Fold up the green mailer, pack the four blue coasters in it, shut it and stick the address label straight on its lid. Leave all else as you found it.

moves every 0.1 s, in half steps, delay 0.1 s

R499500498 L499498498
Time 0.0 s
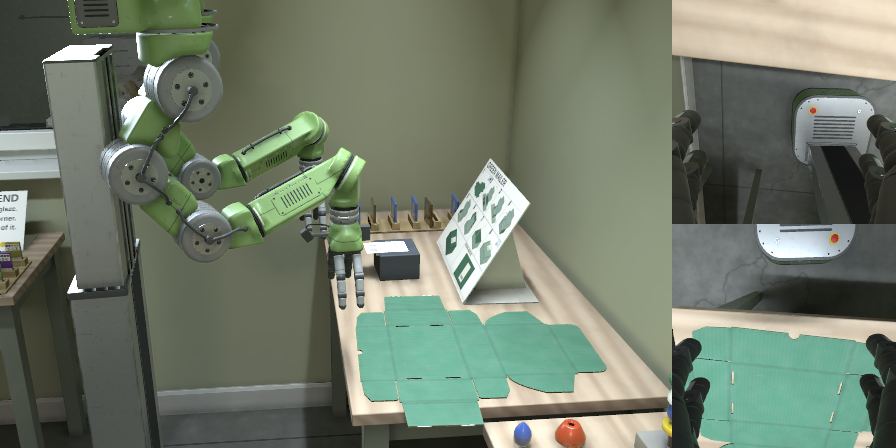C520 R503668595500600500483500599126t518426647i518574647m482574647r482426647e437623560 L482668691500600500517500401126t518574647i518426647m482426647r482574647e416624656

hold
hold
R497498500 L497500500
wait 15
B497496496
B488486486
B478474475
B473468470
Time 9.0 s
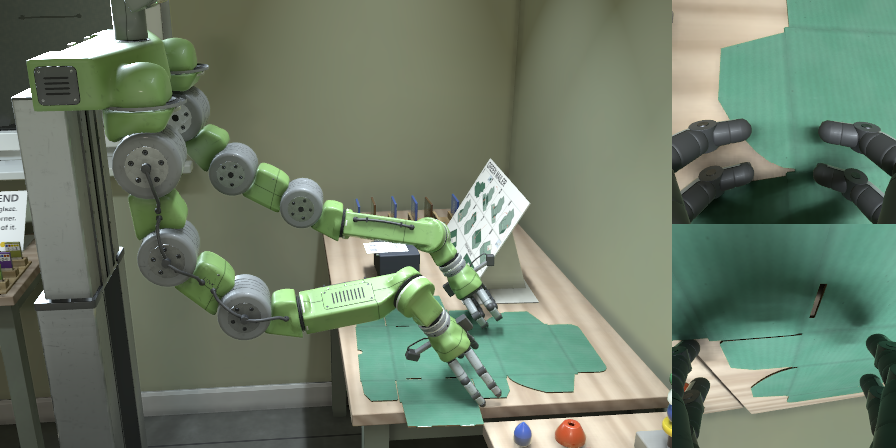C520 R569703568557580519487487598126t518425646i518574647m482574647r482426647e456655547 L590708633559580488494489401046t518532631i518469631m482470630r482531631e479636641

Rt501502501
R497498500 Lm500498502
R496498498
hold
R497500500
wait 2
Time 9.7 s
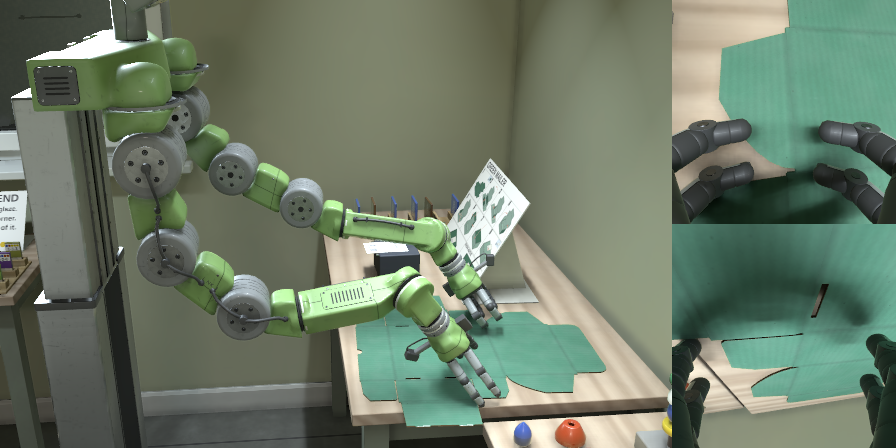C520 R569703568557580519487487598126t519426647i518574647m482574647r482426647e456655547 L590708633559580488494489401046t518532631i518469631m482469630r482531631e479636641

hold
Lm500498502 B498499500
Rt500501500 B497499500
B495499500
B494499500
B492498500
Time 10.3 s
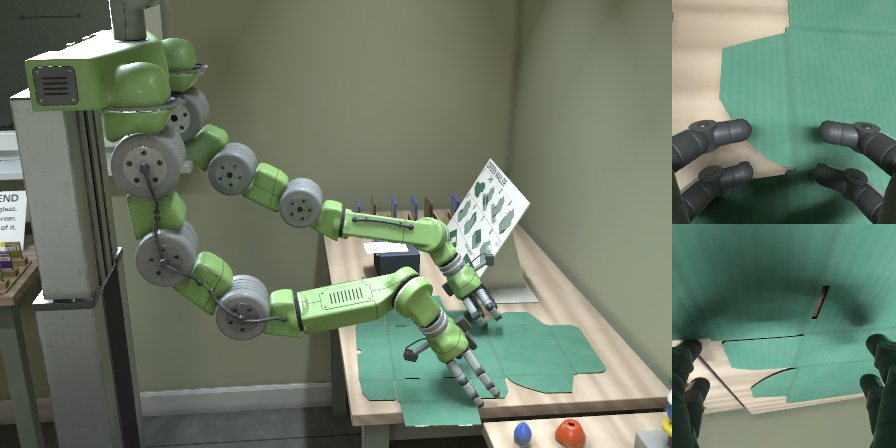C520 R568703567557580519487487598126t518427647i518574647m482574647r482426647e455655546 L589708632559580488494489401046t518532631i518469631m482469631r482531631e478636640

B492498500
B491498500
B490498500
Rt501499500 B489497500
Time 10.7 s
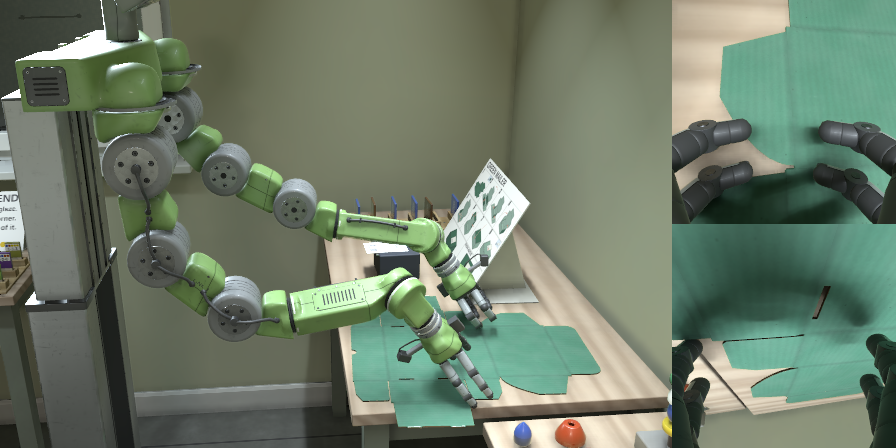C520 R564703566557580519487487598126t518427647i518574647m482574647r482426647e451655545 L585708631559580488494489401046t518532631i518469631m482468631r482531631e473636639

Lm500499500 B489497500
B490498500
Rt501499499 B490498500
B490498500
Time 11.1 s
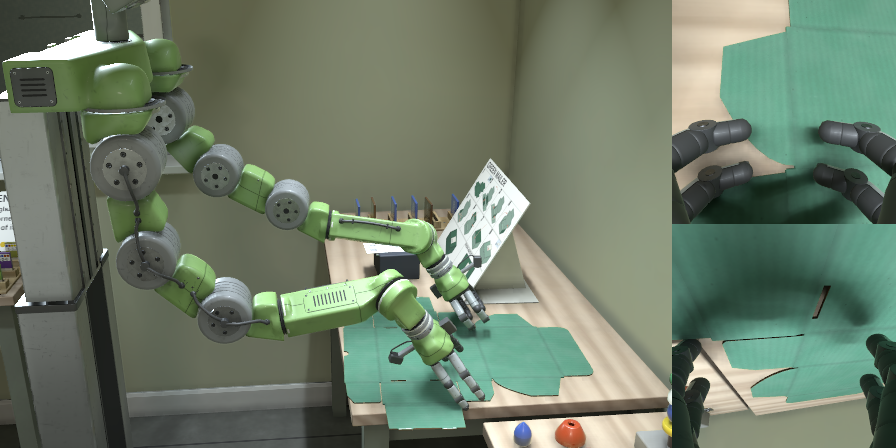C520 R560703565557580519487486598126t519426647i518574647m482574647r482426647e447655544 L581708630559580488494489401046t518532631i518469631m482468631r482531631e469636638

B491498500
Lm500500501 B492498500
Rt499500500 B493498500
B494499500
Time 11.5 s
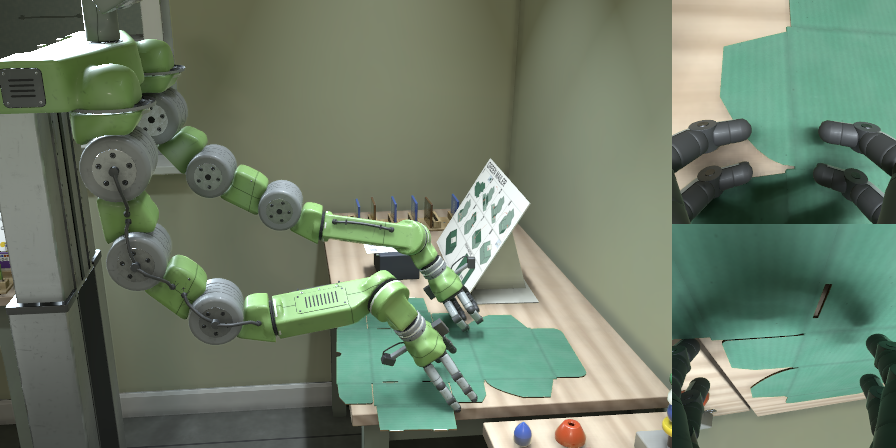C520 R557703564557580519487486598126t519426646i518574647m482574647r482426647e444655543 L578708629559580488494489401046t518532631i518469631m482468631r482531631e466636637

B495499500
Rt500500501
hold
B499500500
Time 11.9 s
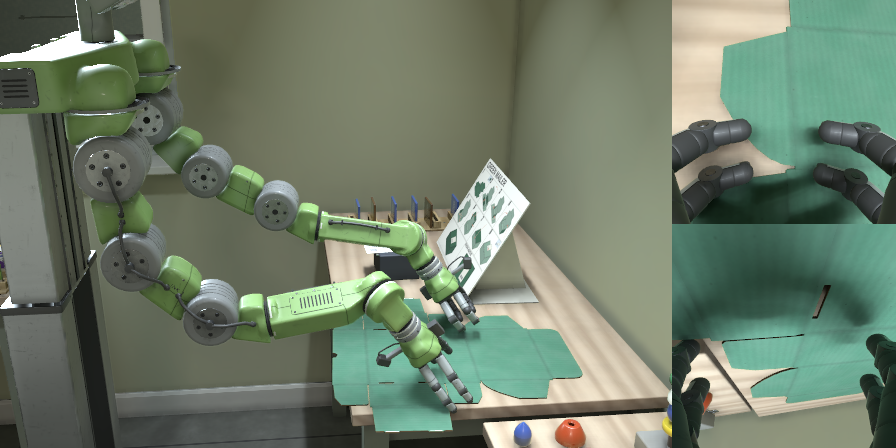C520 R555703563557580519487486598126t518425646i518574647m482574647r482426647e442655542 L576708628559580488494489401046t518532631i518469631m482469631r482531631e464636636

hold
B498500500
hold
hold
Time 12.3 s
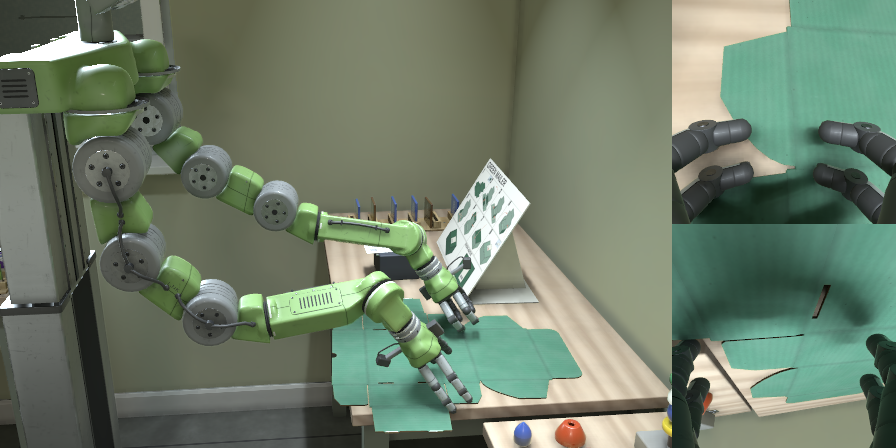C520 R554703563557580519487486598126t518426647i518574647m482574647r482426647e442655542 L576708628559580488494489401046t518532631i518469631m482469631r482531631e464636636

hold
Lm500499500
hold
hold
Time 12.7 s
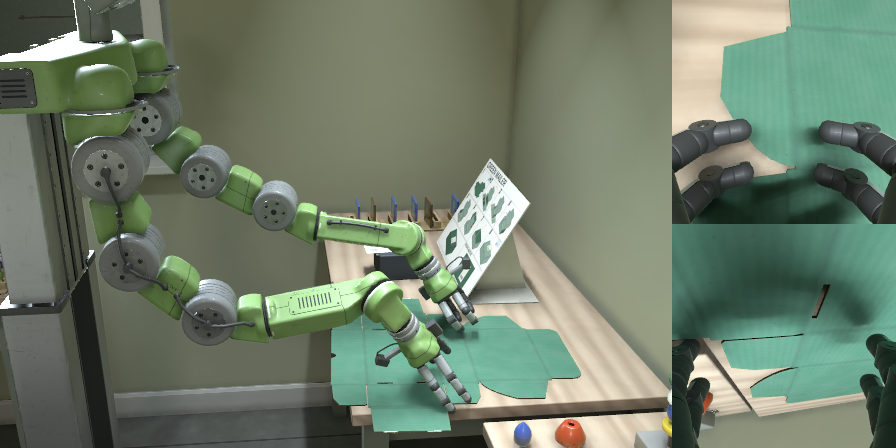C520 R554703563557580519487486598126t519426647i518574647m482574647r482426647e441655542 L575708628559580488494489401046t518532631i518469631m482469630r482531631e464636636

Lm500499501
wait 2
R481498502 L476500502500498500500
R465498505502498499500 L453502505500496500500
R448498503502496499500 L431502504500496500500
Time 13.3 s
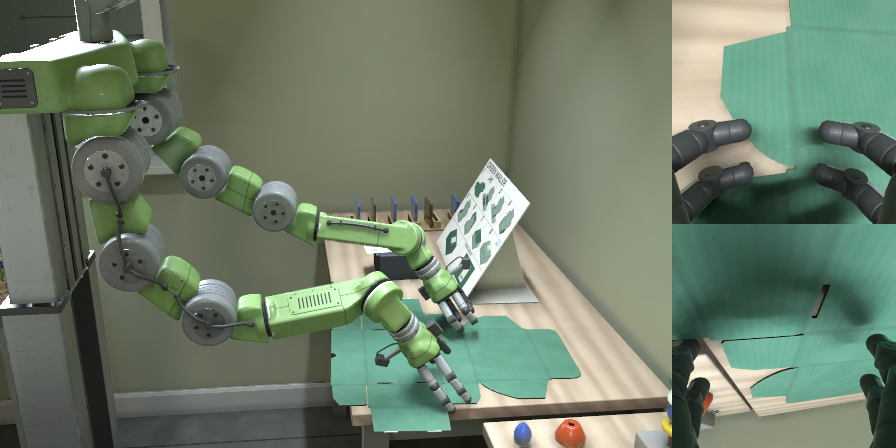C520 R552704563557580519487486598126t519426647i518574647m482574647r482426647e438656542 L573708629559580488495489401046t518532631i518469631m482469630r482531631e458641636

R442498498502496499500 L423502500498496501500
R441500497500496500500 L426502498498496501500
R447500494500496500500 L436502498500496500500
R456500497500496500500t500501500 L448502499500496500500
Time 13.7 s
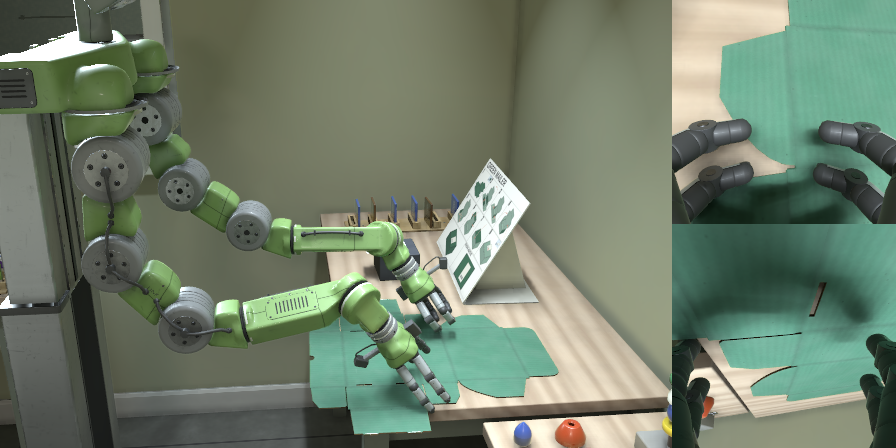C520 R541703563557580521484486598126t519425647i518574647m482574647r482426647e427659540 L559708629559580490498489401046t518532631i518469631m482469631r482531631e444651636

R466500496 L458502498m500499501
R479500499 L474502500
hold
L496502501
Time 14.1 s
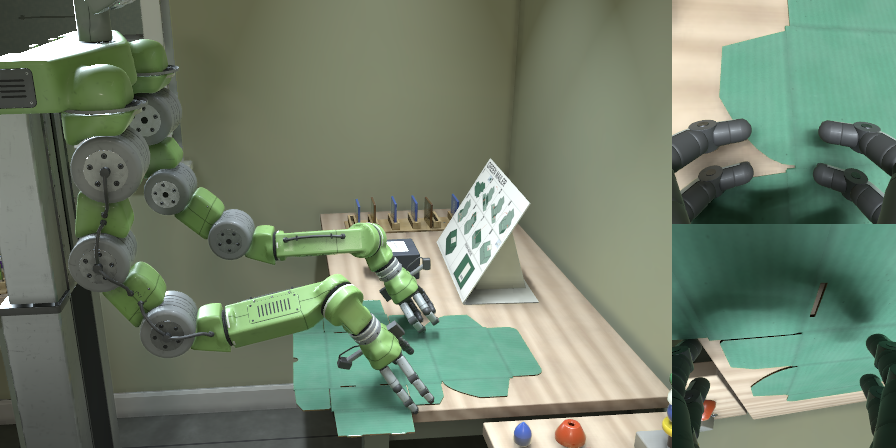C520 R535703562557580522483486597126t518426647i518574647m482574647r482426647e423660540 L552708628559580491499489401046t518532631i518469631m482469631r482531631e438653636

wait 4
Lm500498501
hold
hold
R498498501 L496502501
R496498501 L493502501
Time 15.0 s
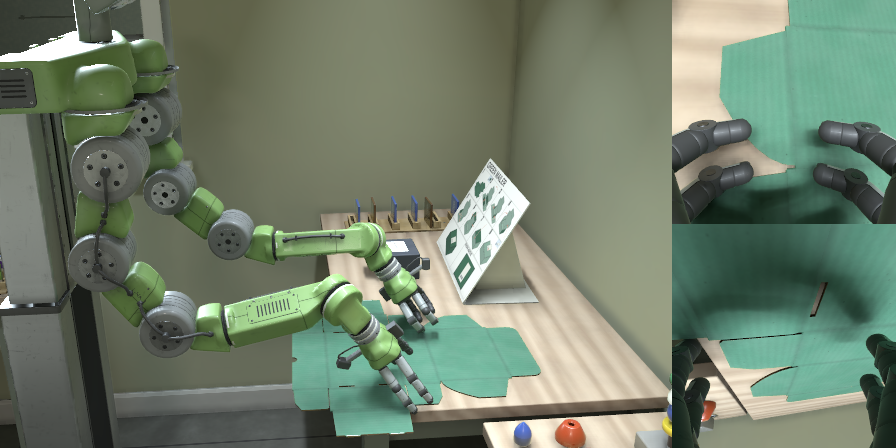C520 R535703563557580522483486597126t518426647i518574647m482574647r482426647e423660540 L552708628559580491499489401046t518532631i518469631m482469631r482531631e438653636

R493498501t500500499 L491502502
R491494502 L491498502
R497472505 L499472506
R496450511498500501500 L512448511493496501500m500499500
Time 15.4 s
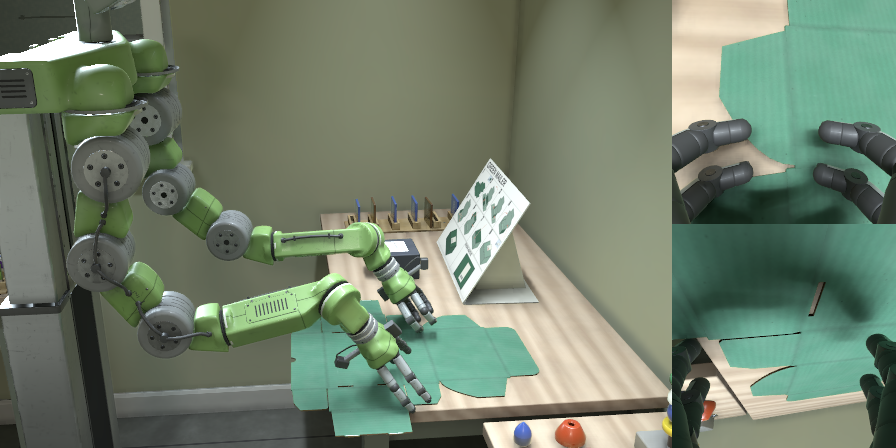C520 R534701563557580522483486597126t518426646i518574647m482574647r482426647e422660540 L551707629559580491499489401046t518532631i518469631m482468631r482531631e437653636

R469460525495502509500t500500501 L527448527470488504500
R433486541491504518500 L531472542446478510500m500501499
R413504552488504520500 L537486555433472513500
R409506556486506521500 L535494556430472513500
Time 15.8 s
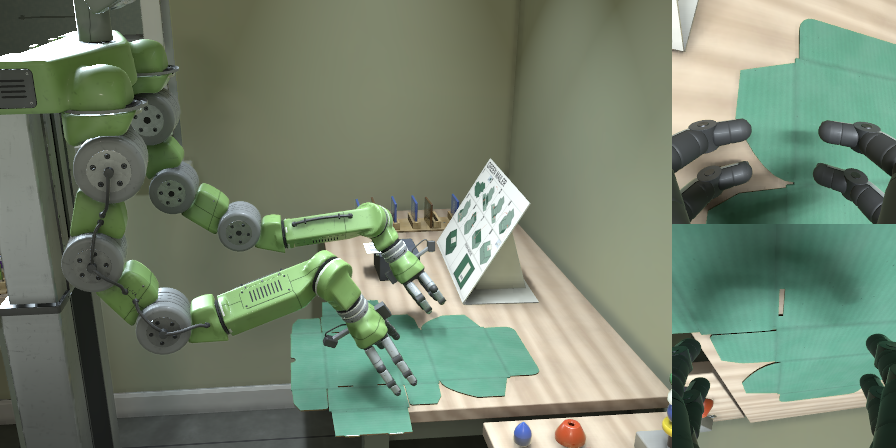C520 R524697570550585516486490598126t518426647i518574647m482574647r482426647e419658541 L558700636557578474514460410046t518532631i518469631m482468631r482531631e445648642

R408510554486506521500 L534496555430472513500
R406510553488506523500 L532500549435472512500
R408512551489504522500 L532508533452480508500
R417514547489504522500 L529518517475490505500
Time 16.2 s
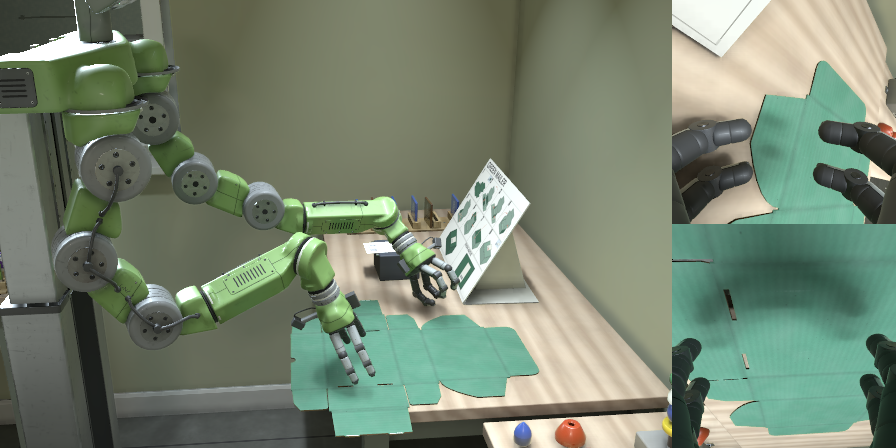C520 R505699581537593506491497600126t518426647i518574647m482574647r482426647e414657542 L565700645558566452532427439046t518532631i518469631m482468631r482531631e457639654

R441528532 L519514505
R467538516498500507500 L506504501500498500500
R484536503500500503500
R494522499
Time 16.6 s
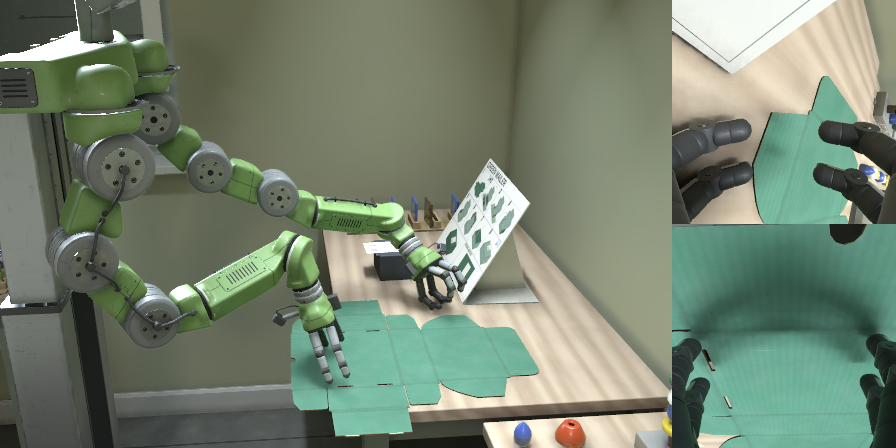C520 R497705585531595502492500600126t518426647i518574647m482574647r482426647e413657542 L568702646558565450534426442046t518532631i518469631m482468631r482531631e462635656

R497516500
R499516498 L498498494
R499514498 L500498474
L501496450
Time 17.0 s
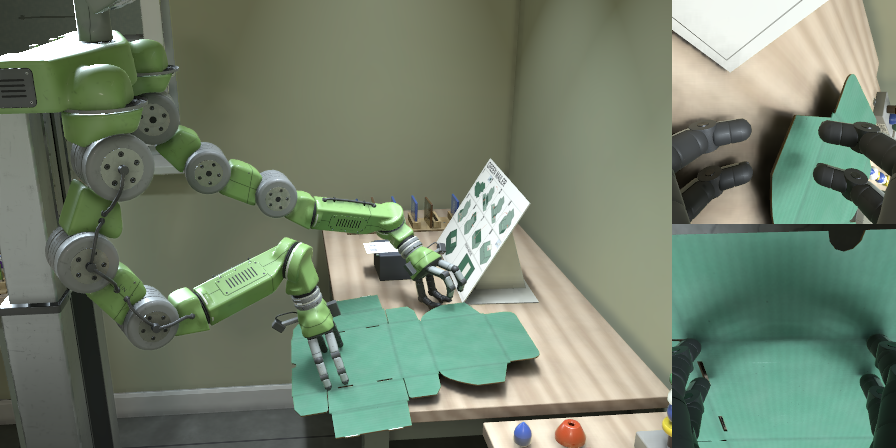C520 R496708585531595502492500600126t518426647i518574647m482574647r482426647e412658542 L568702644558565450534426442046t518532631i518469631m482468631r482531631e461636654

L501494435
R497496497 L501494438
R502480496 L500496459
R514464491
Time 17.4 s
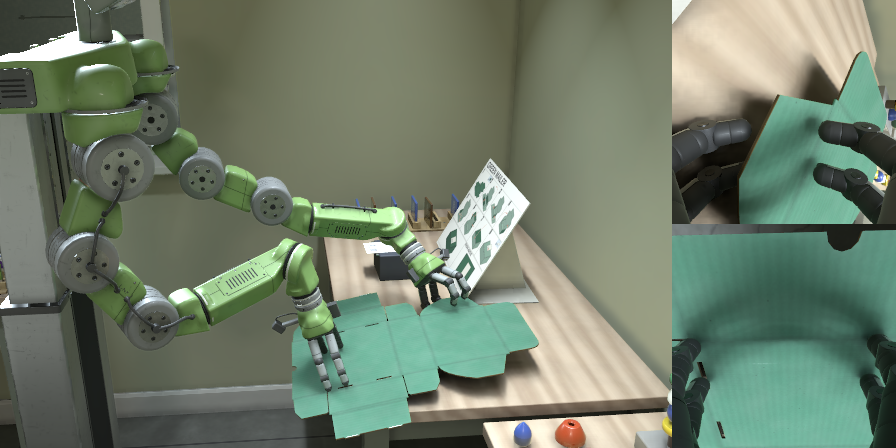C520 R496708585531595502492500600126t518426647i518575646m482574647r482426647e412658542 L568701633558565451534426442046t518532631i518469631m482468631r482531631e460638650

R539466484
R565478476
R581492470
R584500470
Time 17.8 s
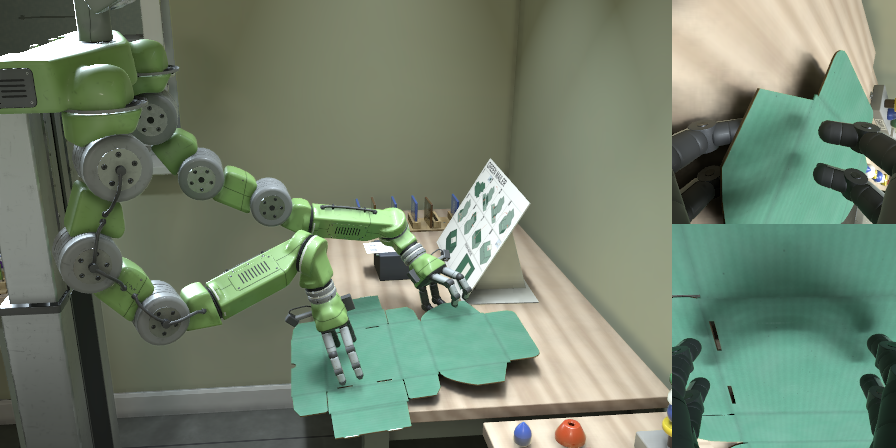C520 R508702581531595503492500600126t518426647i518574646m482574647r482426647e421656545 L568701633558565451534426442047t518532631i518469631m482468631r482531631e459638649

R559510478
R531520488
R509530495 Li500501500
R502530499
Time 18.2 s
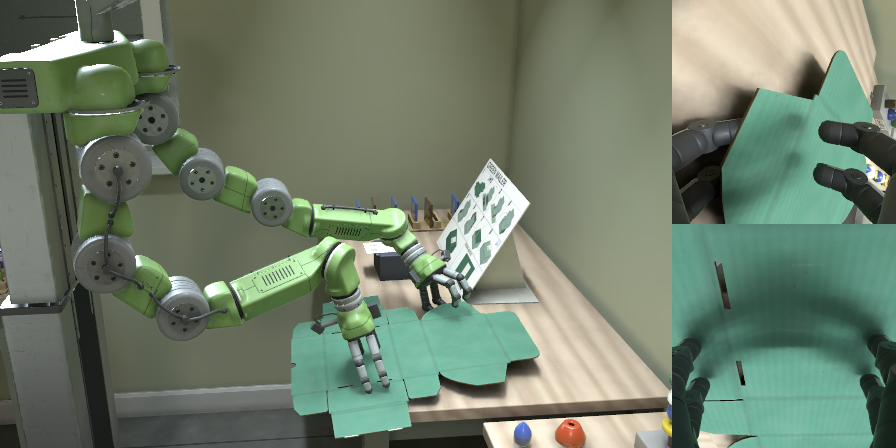C520 R517706578531595502492500600126t518426647i518575646m482574647r482426647e427655546 L569701633558565451534426442047t518532631i518469631m482468631r482531631e459638649

R497524500 Lm500501500
hold
Lm500502499
Lm500503499
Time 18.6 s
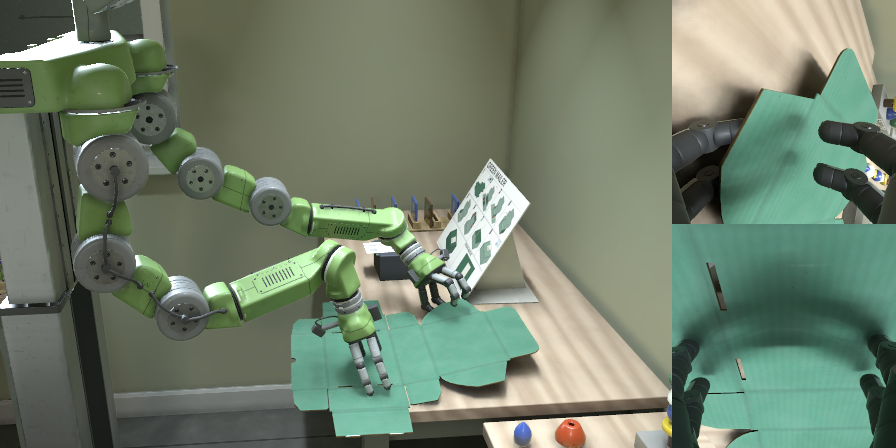C520 R517706578531595502492500600126t518425646i518575646m482574647r482426647e427655546 L568701633558565451533426442046t518532631i518469631m482467631r482531631e460638649

Rt501502501i500499501
R496522498500500497500t501503501 L493488498501508492500
R493520498501500486500i500498501 L479466494505524468500m500503499
R490520498502500477500 L462448492510540448500
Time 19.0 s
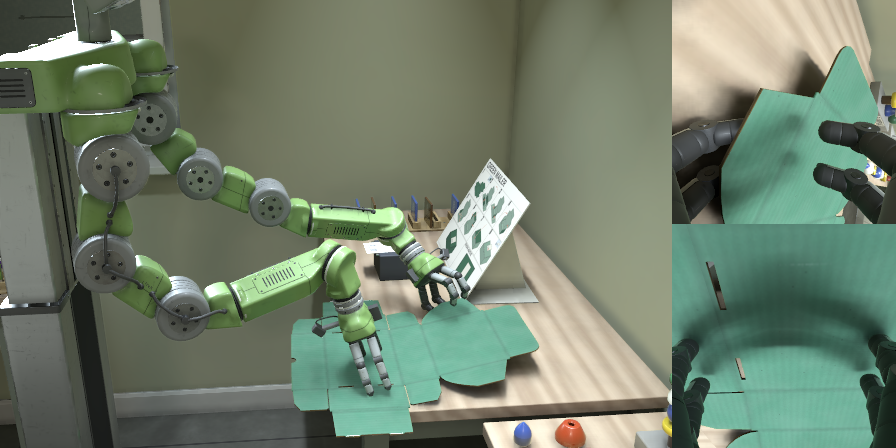C520 R518706578534594503492500600126t518424646i518575646m482574647r482426647e426656546 L567698632560560447523424439046t518531631i518469631m482468631r482531631e456641649

R487520497501500473500 L451440491512546439500
R489520496503500472500t501504501i500497501 L450438492515548436500
R490520498503500472500t501505501 L447446492518548436500
R490520498502500470500i500495502 L442452493522548438500m500503498
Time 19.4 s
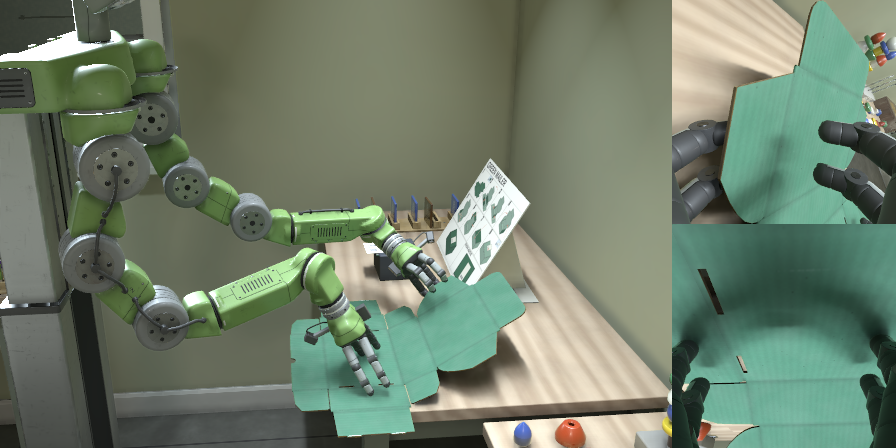C520 R517706578551586504492500600126t518424645i518576646m482574647r482426647e416659542 L557686630562540432469433432047t518531631i518468631m482469631r482531631e445649650

R492520496503500472500 L437458492525546439500i500501499m500503498
R492520496501502473500t502506503 L431464491529542438500
R490520498501502473500i500493503 L427472492533540440500
R489520496501500473500t503506503 L424478492537538441500
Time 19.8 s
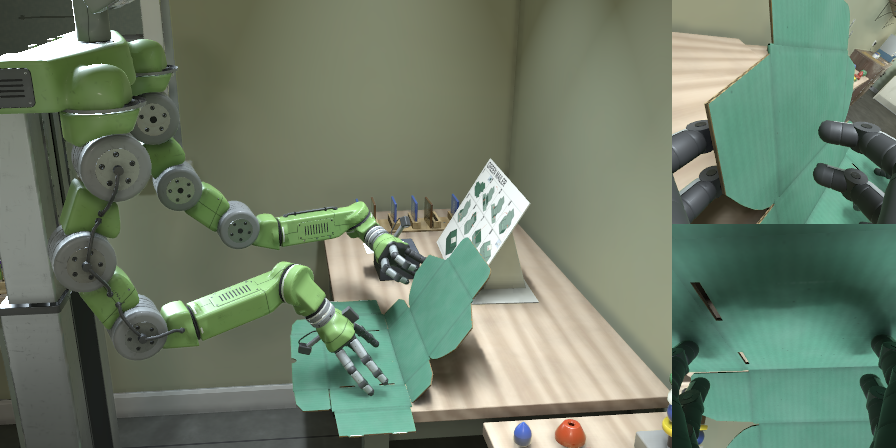C520 R516705578567574505493500600126t517424646i518577645m482574647r482426647e407661538 L543678629555529422427471438048t518531631i518467631m482470630r482531631e437654651

R491520495501500473500i500492503 L422486493540536442500m500501500
R492520496501500476500t503507503i500492503 L421494492541532439500i500503500
Rt504507503i500491504 L421500492536526437500
Ri500491504 L421508492535520435500m500499501
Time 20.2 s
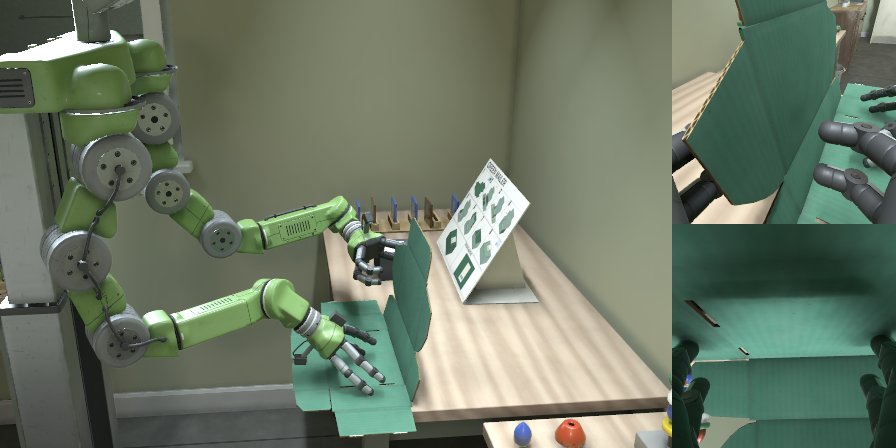C520 R515705578578562506492500600126t517424646i518576646m482574647r482426647e401662534 L526676628550529419414522454048t518532631i518467631m482471630r482531631e424659648

Rt504508503i500490504 L422516493534516434500i500504500m500498501
L425524496534512434500
Rt504509503 L433528497533508440500
Ri500489503 L441532497530506445500
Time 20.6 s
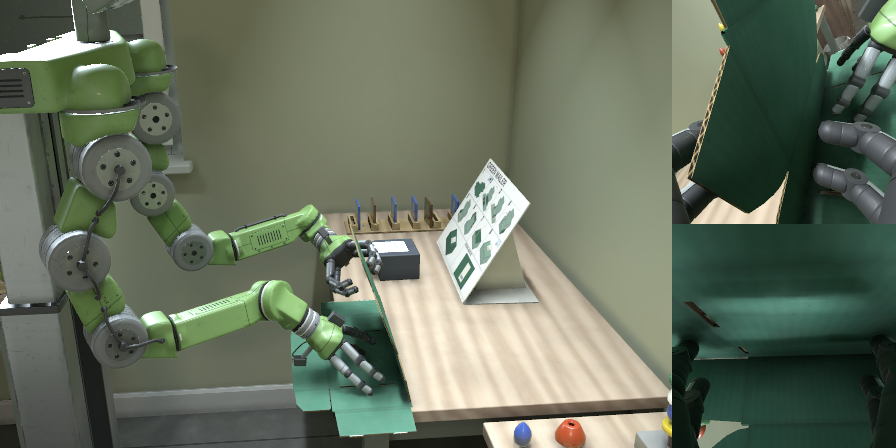C520 R515705578578562506492500600126t518424646i518576646m482574647r482426647e401662534 L513679627555525421428562470046t518532631i518469631m482469631r482531631e412663643

L448534496528504452500i500502499
Rt504510503i500488504 L459532497523502461500
L479518496514500479500
Ri500487505 L507498499497500503500
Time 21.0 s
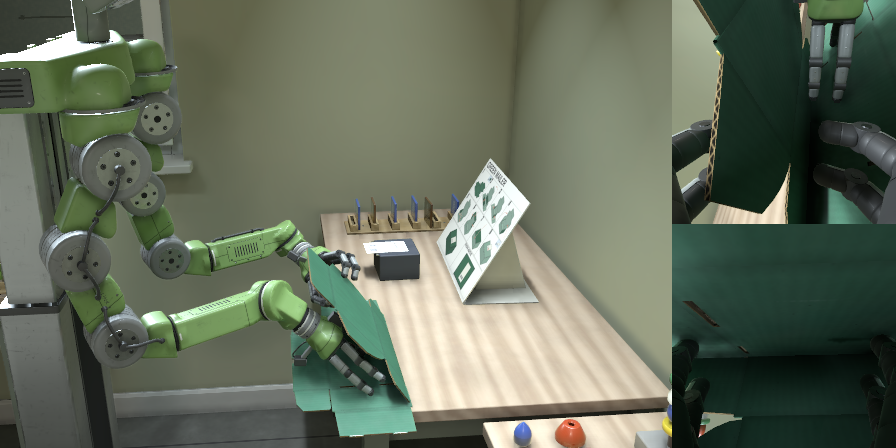C520 R515705578578562506492500600126t518424646i518576645m482574647r482426647e401662534 L503685627561521424451586484045t518532631i518470630m482469631r482531631e399666637

Rt504511503 L541476500479500535500i500501500
R497522497501502507500i500486505 L571460502467498560500
R502522496499502521500i500485505 L588458504460494574500i500499500
R505524496498502532500 L591468504458490578500
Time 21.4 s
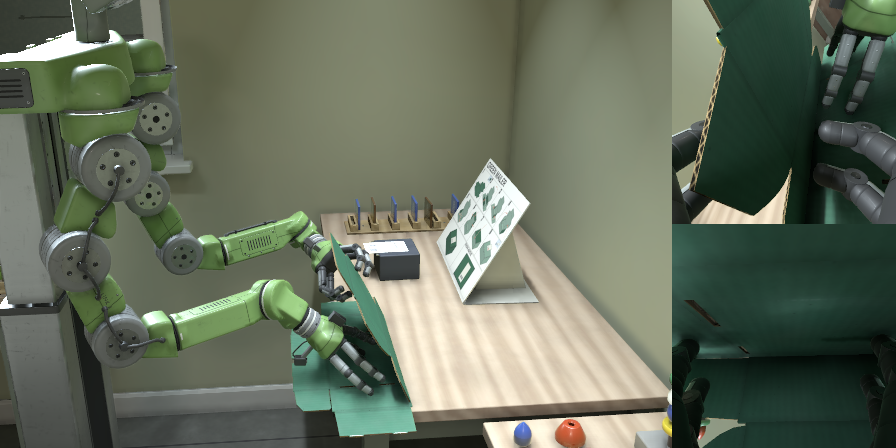C520 R516705578575566506492500600126t518425646i518577646m482574647r482426647e403662535 L514679627555525420426560469045t518532631i518470630m482469631r482531631e411663643

R503524497497500538500t504511503i500484505 L591480504456484576500e594476537
R503526497497500541500 L593488504456478576500e586474530
R503526497497502541500i500484505 L593498504455474575500e581472524
R502528496497502541500t503512503i500483505 L592508505455468572500
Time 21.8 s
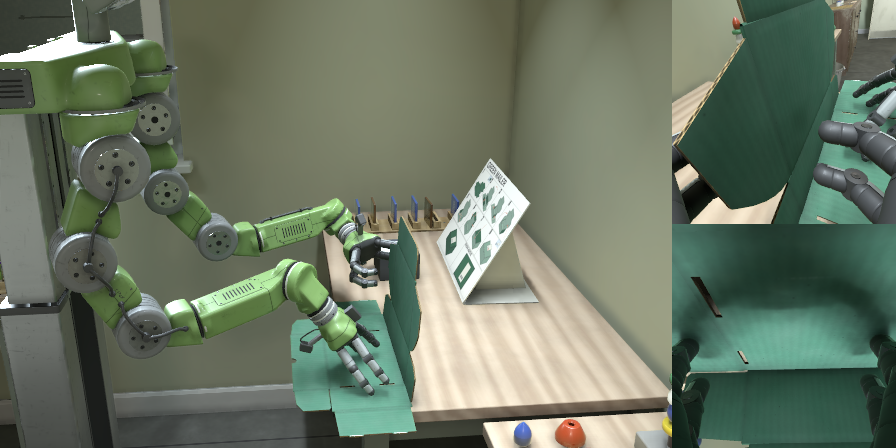C520 R517705578556583504492500600126t519425646i518576646m482574647r482426647e414660541 L533676628550528418415502448046t518532631i518469630m482469631r482531631e430658649

R500528497499502540500 L589520505458460572500
R499528496499502540500i500482505 L581524514462458567500
R497528497497502538500t503513504 L565526530470462555500
R497528497497502538500 L546522550478468543500
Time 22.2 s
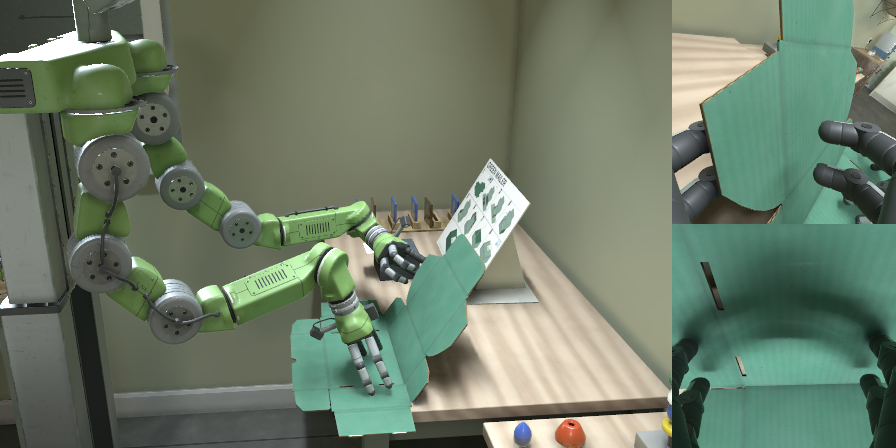C520 R518706578532595502492500600126t519425645i518575646m482574647r482426647e428655547 L549681631557531424441451436046t518532631i518469630m482469631r482531631e442652652

R497528497497502538500t502514505i500482506 L530518566485476533500
R496528495496502534500 L517516566490482523500
R493524495498502520500i500481506 L509508539
L502502512501496504500
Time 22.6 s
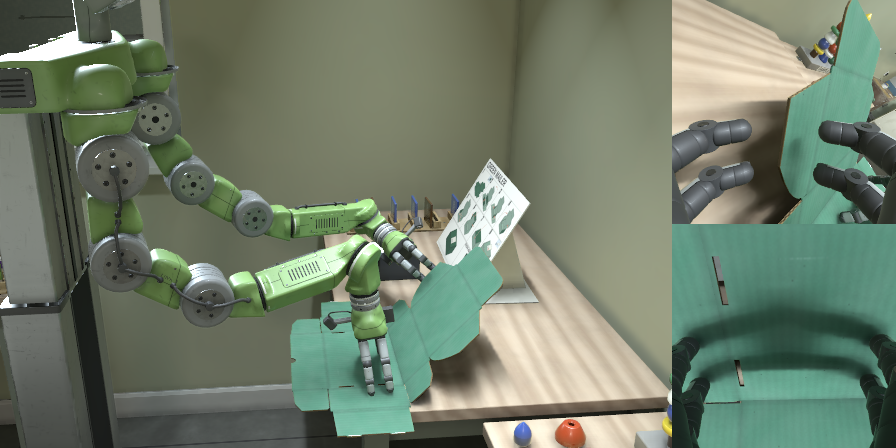C520 R519707578511599500492501600126t520426646i518576646m482574647r482426647e440650550 L554684643560535428459437434046t518532631i518469630m482469631r482531631e447648657

R489522496501500502500
Rt500514504i500480506
Rt500514505
Ri500480506
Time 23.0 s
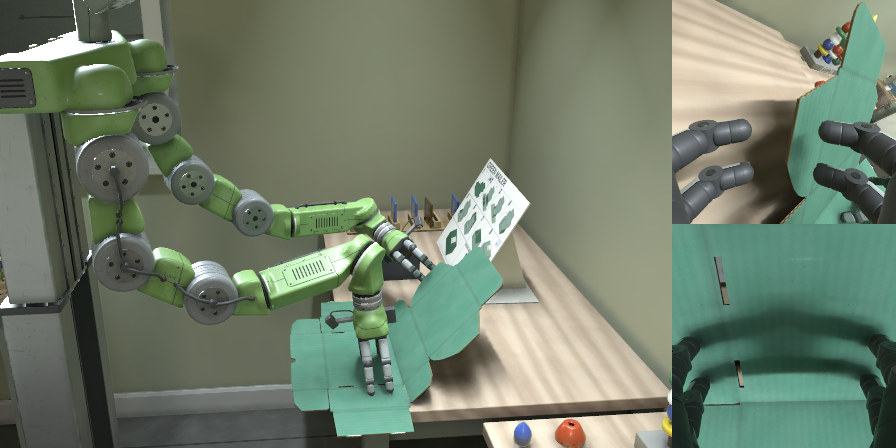C520 R519707578511599501492500600126t520426646i518575646m482574647r482426647e440650550 L554684643560536429460437434046t518532631i518469630m482469631r482531631e446648657

hold
Rt500513504 L500500497
L502500496
Rt499514504i500480506
L500498497
hold
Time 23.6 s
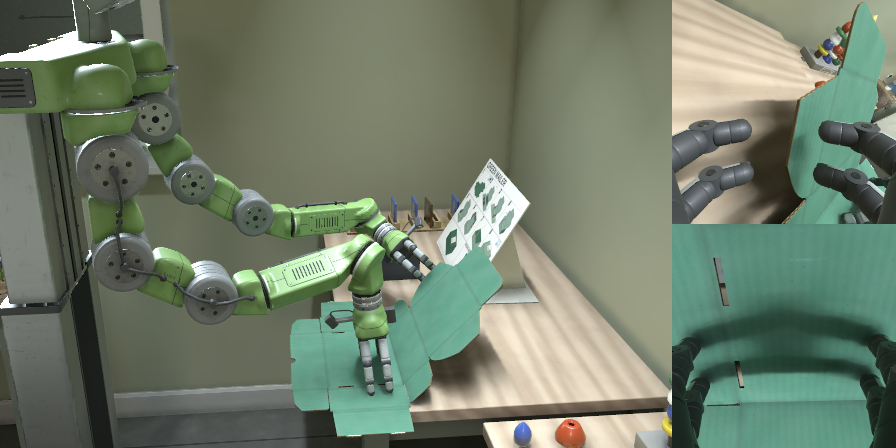C520 R519707578511599500492500600126t519426647i518575646m482574647r482426647e440650550 L554684643560536429460437434046t518532631i518469630m482469631r482531631e447648657

L499500498
L486514499508500501500
Ri500479506 L469532497518500503500
Rt500513503 L457544494525500505500
L455546492528500506500
